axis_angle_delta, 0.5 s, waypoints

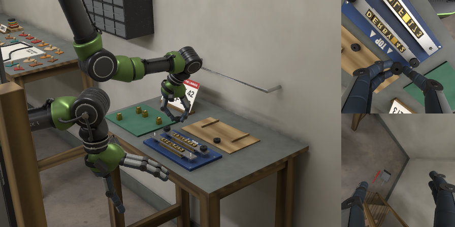R 362 -230 229, 67 -2 -74, 74 -2 67, 126, tips 0 -75 146, 12 74 147, -12 74 147. L 388 493 87, 8 4 -100, -99 12 -8, 18, tips 0 17 145, 12 -19 146, -12 -17 146. Base. Camera 548 -1251 888, -10 91 -41, 100 9 -4

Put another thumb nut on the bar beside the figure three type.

right position: -0.2 -0.1 0.0; rotation: 0.85 -0.53 -0.01 0.1; index: 0.0 0.0 0.0; middle: 0.0 0.0 0.0
left position: -8.4 -3.6 0.1; rotation: 0.03 -0.23 0.97 42.4; gripper: 0.3; thumb: 0.0 -0.7 -0.3; index: 0.0 0.6 -0.2; middle: 0.0 0.6 -0.2
base: 0.0 0.0 0.0
